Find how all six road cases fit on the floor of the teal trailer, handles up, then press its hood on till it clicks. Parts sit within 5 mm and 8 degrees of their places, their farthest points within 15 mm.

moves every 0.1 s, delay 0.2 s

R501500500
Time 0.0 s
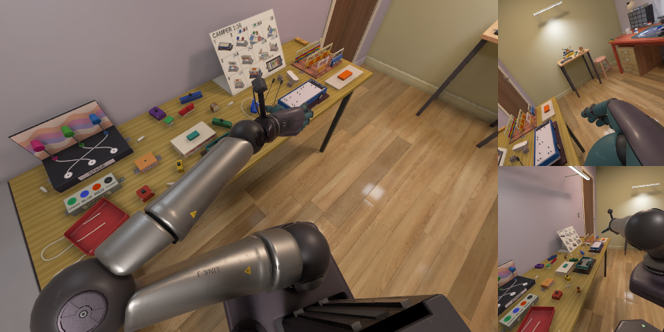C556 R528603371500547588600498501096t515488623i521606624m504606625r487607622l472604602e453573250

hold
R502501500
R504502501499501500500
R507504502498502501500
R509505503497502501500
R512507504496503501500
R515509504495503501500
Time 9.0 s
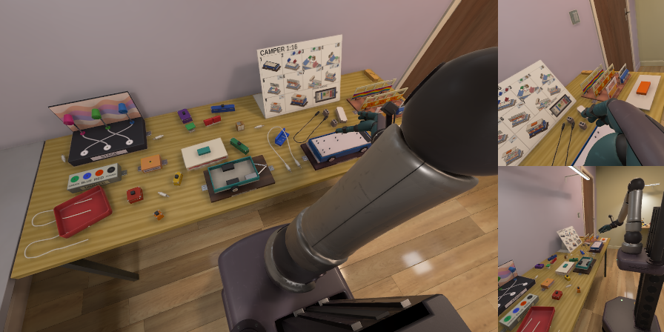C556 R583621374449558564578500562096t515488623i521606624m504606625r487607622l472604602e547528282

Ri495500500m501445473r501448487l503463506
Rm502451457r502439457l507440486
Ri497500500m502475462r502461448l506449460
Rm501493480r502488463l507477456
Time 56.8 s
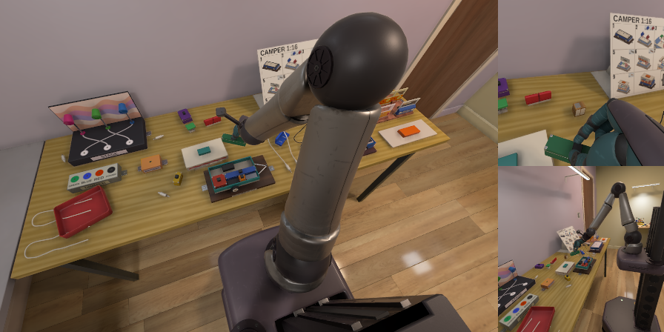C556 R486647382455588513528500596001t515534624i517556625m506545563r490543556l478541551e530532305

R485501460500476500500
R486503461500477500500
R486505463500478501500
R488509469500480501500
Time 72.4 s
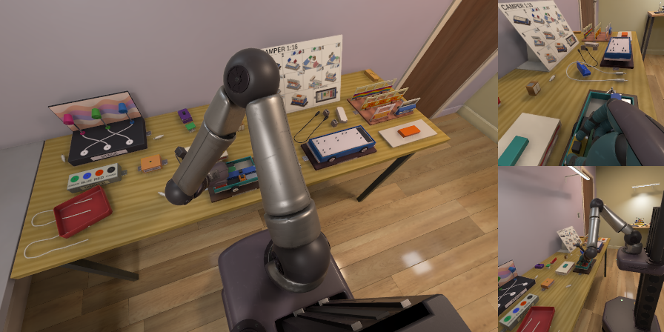C556 R469662357478576561594500533011t516528625i516565626m507544567r490542559l478541554e502554331

R491481518504499502500r500499503l501499503
R484484532507498503500m500500502
R478488543508497503500m500500502r500500502l500500502
R474492550508496503500r500500502e497512511
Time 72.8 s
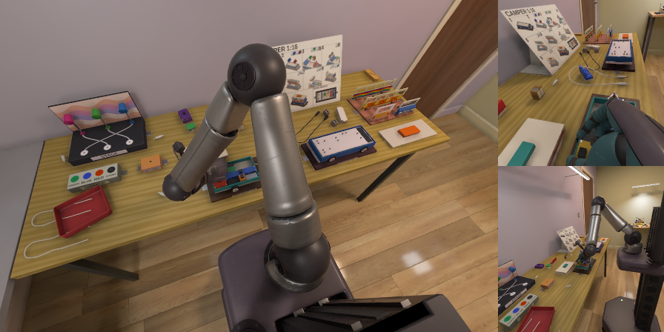C556 R467657359477575562594501534013t516527625i515567626m506543572r490540563l479539558e504551329

R472495553507496503500
R472497554506496502500
R472498555505496502500
R471499555503495501500
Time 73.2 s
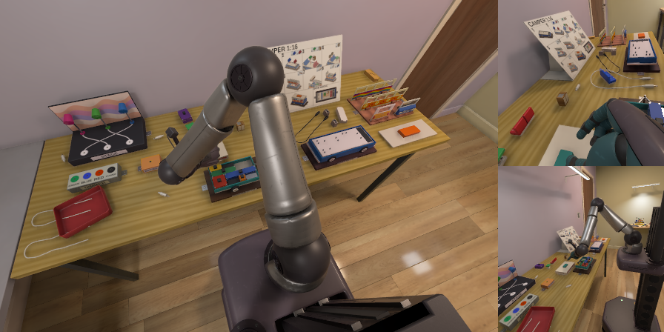C556 R458653376472568568593501537013t516527625i515567626m506543574r490540566l478539560e504554332

R471499555500495500500
R471500556498495499500
R471500556496496498500
R471502557494496497500
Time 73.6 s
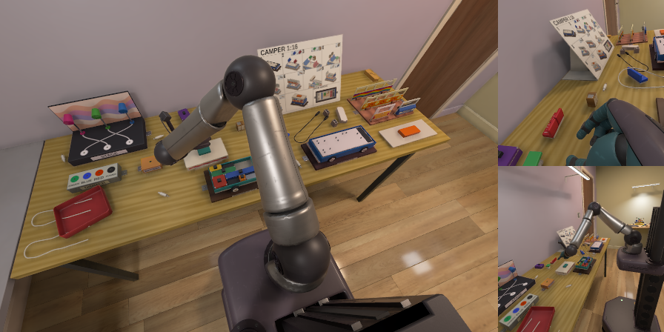C556 R447653395468566569591500542013t516527625i515567626m506543574r490540566l478539560e501560336

R471504556492496496500
R472507554491496496500
R473510550491496495500
R477513543491496495500
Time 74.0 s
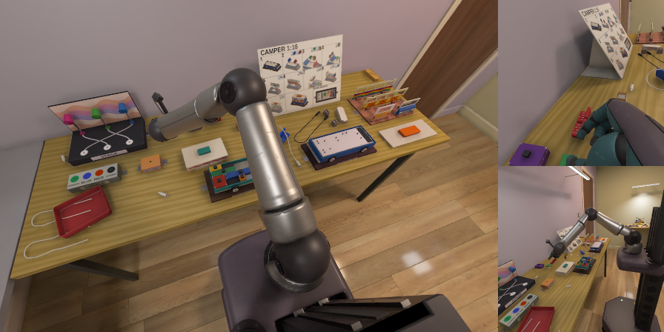C556 R437654415468571563589500546013t516527625i515567626m506543574r490540566l478539560e497570341

R482515534492497496500
R488515523494497497500
R492512515496498498500
R496507507
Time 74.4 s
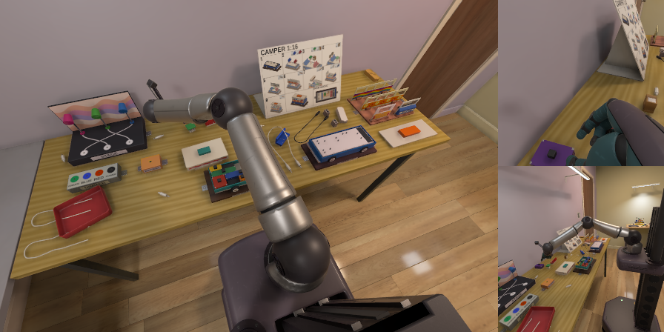C556 R428658430470579553587499550013t516527625i515567626m506543574r490540566l478539560e490584345

hold
hold
hold
hold
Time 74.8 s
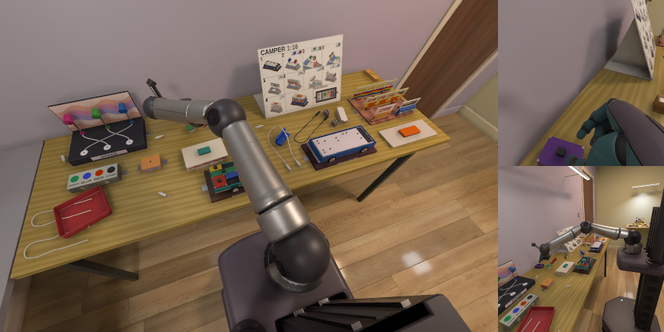C556 R426662434471582549586500551013t516527625i515567626m506543574r490540566l478539560e487591346

hold
hold
R502499499
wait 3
R499502503
R497506507
R495511511
R494513512
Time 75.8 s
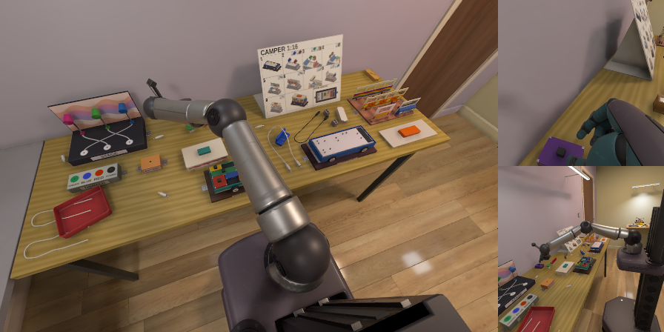C556 R426662434471582550586500551013t516527625i515567626m506543574r490540566l478539560e487591346

R495514511
R496513509
R497512506
R499509504
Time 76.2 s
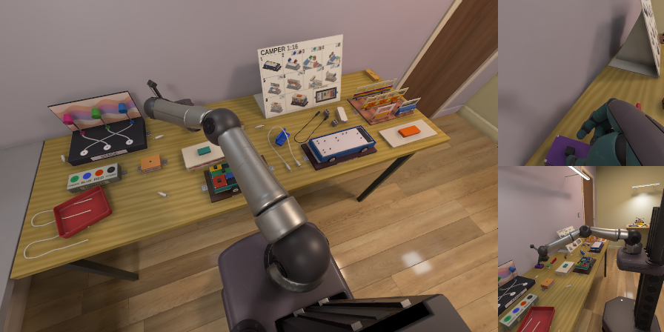C556 R424667439471582549586500551013t516527625i515567626m506543574r490540566l478539560e483599345

R500505502
hold
Rt499500500
Rt499506500i500494500
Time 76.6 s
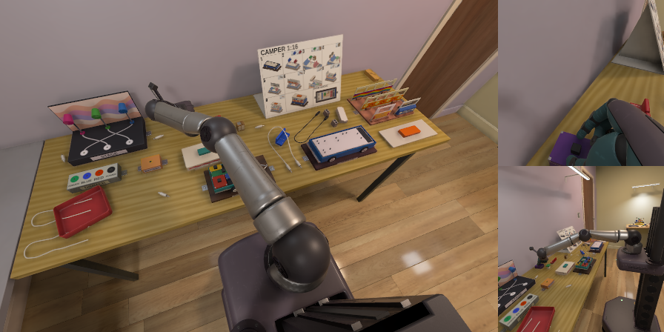C556 R423670441471582549586500551013t516527625i515567626m506543574r490540566l478539560e481605345

hold
Rt500506500i501493500
Rt499506500i501493500
Rt499506499i500499499
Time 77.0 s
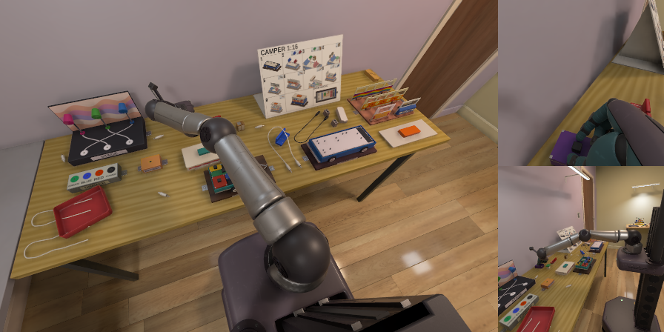C556 R422670441471582550586500551007t516530625i515563626m506543574r490540566l478539560e480605345

Rt499506499i500500499
Rt499504499i501494499
Rt500507498i502486497m500500498r500501498l501500498
Rt500512496i503481494m500500497r500500497
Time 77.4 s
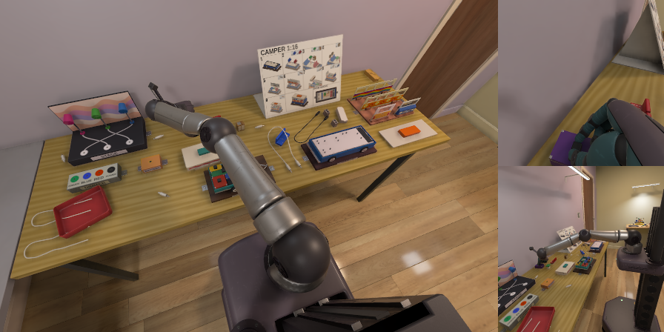C556 R422671441471582550586500551001t516536625i515561626m506543574r490540566l478539560e480605345

Ri502485495m500500497r500500497l501500497
Rt500512496i502488496m500500497r500500497
Rt500507498i501493498m500500497r500500497l501500497
Rm500500497r500500497
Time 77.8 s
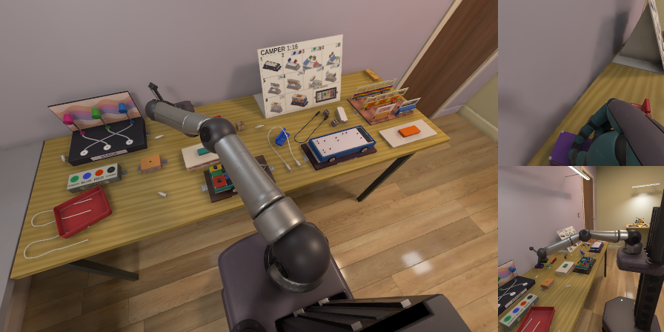C556 R422671441471582550586500551000t516535625i516557626m506543571r490540563l479539558e480605345

Ri501492497m500500497l500500498
Rm500500497r500501498l500501498
hold
R501498499
R501493499m500501499r499502499l500501499
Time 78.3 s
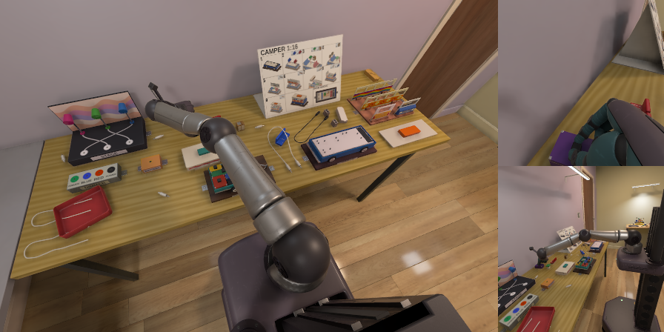C556 R422671441471582550586500551000t516535625i516558626m506544566r490540559l479540554e480605345

R501485499
R502472499500498500500
R504462497500495500500
R511456491500489500500
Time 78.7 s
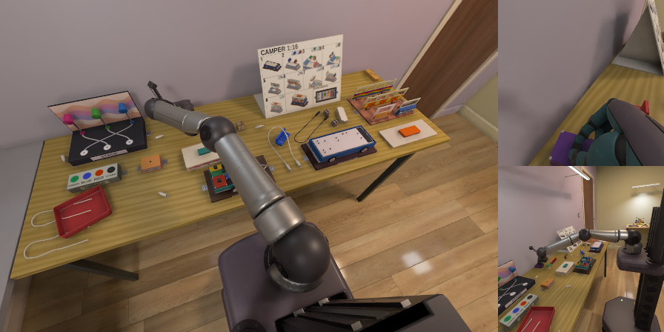C556 R422668440471582549586500551001t516535625i516558626m506545565r490542558l478541553e481604344

R519456484500485501500
R529461474499482501500
R537468465499480500500t501509497i502490497
R543477458499479500500t501511496i502489496m500500499r500501499l500500499
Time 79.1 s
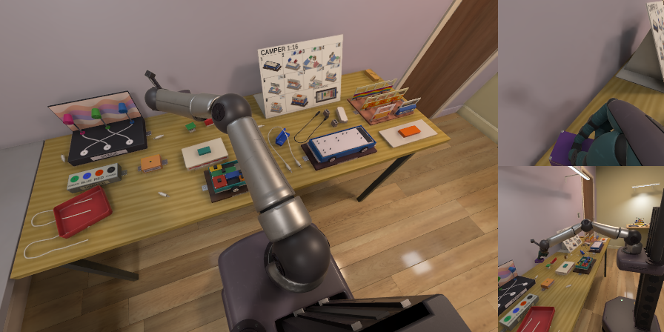C556 R426654437464582545578500562001t516535625i516558626m506545565r490542558l478541552e490588347

R547485453500478500500t501513496i502487496m500500498
R548492451500477500500t501514495i502486495r500501499e562451478
R549496451499477499500t501515495i502485495r500500499
R549499451499477499500i503485494l500501499
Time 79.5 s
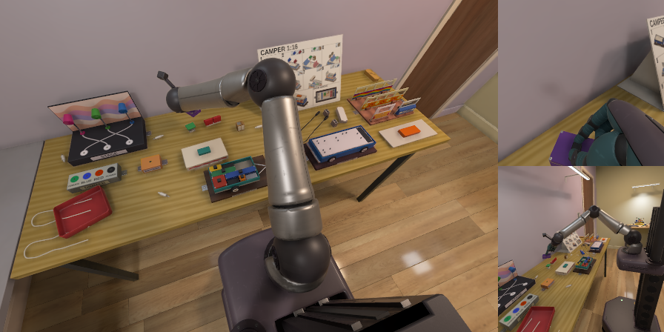C556 R440646423454581535560499580001t516535624i516557626m506545564r490543557l478541552e512565343

R548500451499477500500t502515495
R548501451499477500500
R548501451499477500500e553480467
R548501451499477500500e558488468
